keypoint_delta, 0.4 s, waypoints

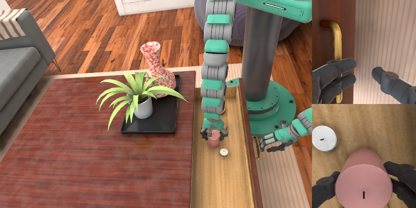R 99 983 683, 0 100 0, -94 0 34, 52, tips 0 -36 145, 12 33 146, -12 33 146. L 318 985 594, -57 82 8, 81 57 -11, 20, tips 0 19 145, 12 -18 147, -12 -18 147. Camera 1035, -14 71 69, 98 19 0

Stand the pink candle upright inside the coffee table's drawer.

R500500500512500496487500505t500492500i500509500m500509500 L500500501504503498496497499t500500500i500500500m500500500
